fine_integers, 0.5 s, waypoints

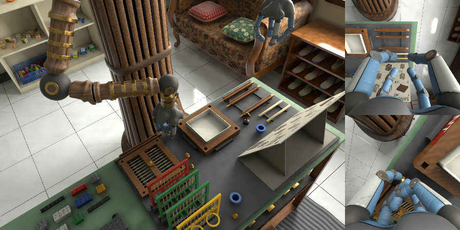R 386 -160 37, -2 -10 -99, 99 -17 0, 12, tips 0 -15 176, -26 0 112, 0 17 179, 16 0 145. L 460 364 351, 0 0 -100, -71 70 0, 46, tips 0 33 179, 33 0 179, 0 -33 179, -33 0 179. Base. Camera 1054 -528 973, -58 35 -73, 58 81 -7
38596,-16024,3678,23516,19800,-1233,1186,0,-1479,17621,-2561,6,11209,-45,1667,17856,1627,0,14486,46046,36378,35071,12063,-28983,-49,4590,0,3276,17899,3265,0,17909,-1,-3274,17869,-3268,2,17868,0,0,0

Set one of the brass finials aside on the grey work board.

39172,-16027,4687,23523,19813,-1203,0,0,-168,16801,-2530,8,11434,-66,895,17462,2242,0,13750,46054,36371,35069,12066,-28990,-73,4635,0,3274,17904,3300,-1,17923,-1,-3305,17925,-3301,1,17924,2,-15,-2
